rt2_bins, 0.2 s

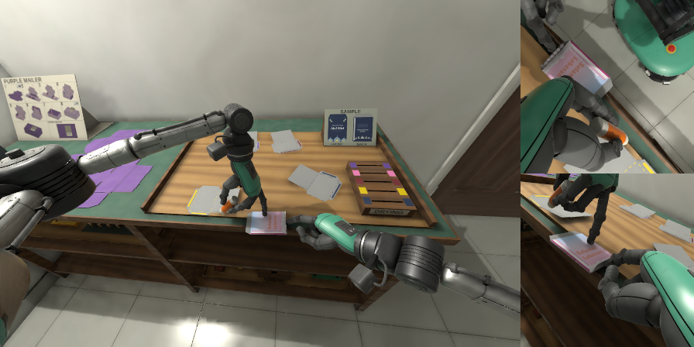R 428 20 760, -4 47 -88, 73 61 30, 0, tips 33 78 95, 28 109 122, 5 40 64, -10 38 59, -22 37 55. L 446 222 826, -22 59 -78, 10 81 58, 12, tips 15 -31 124, 21 -59 127, 4 -58 126, -19 -140 102, -20 -37 55. Base. Head 18 29. Camera 189 28 1204, 69 27 -67, 30 -95 -7

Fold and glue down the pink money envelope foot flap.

0 127 132 128 128 128 128 255 128 128 128 129 129 128 128 128 128 128 128 128 128 128 128 128 128 128 128 128 128 255 128 128 128 128 128 128 128 128 128 128 128 128 128 128 128 128 128 128 128 128
